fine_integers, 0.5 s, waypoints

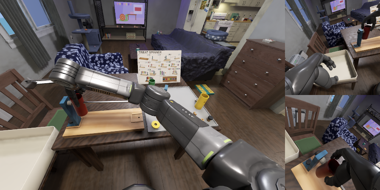R 567 129 217, 0 8 -100, 99 14 1, 60, tips 15 9 124, 24 84 126, 6 84 125, -10 40 66, -21 39 59. L 312 525 275, 0 -35 -94, -100 -1 0, 26, tips 15 -26 124, 24 -67 126, 6 -67 126, -10 -41 66, -21 -39 60. Base. Head -21 37. Camera 121 -28 579, 69 -29 -67, -36 -93 4
56736,12856,21668,-20182,-23359,-950,5988,1517,918,12443,2369,8421,12551,609,8391,12543,-980,3985,6574,-2115,3902,5921,31244,52452,27452,20359,-20187,3614,2580,1490,-2640,12438,2394,-6704,12558,599,-6736,12556,-1012,-4063,6642,-2112,-3878,5985,0,0,0,-3740,6411

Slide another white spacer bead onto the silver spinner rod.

56633,12329,23579,-20233,-23316,-939,5255,1517,1468,12443,2369,7921,12551,609,7791,12543,-983,3991,6603,-2086,3915,5893,31244,52453,27450,20361,-20190,3620,2604,1514,-2660,12459,2391,-6680,12578,597,-6752,12562,-1020,-4069,6582,-2081,-3869,5990,5,-7,6,-3730,6411
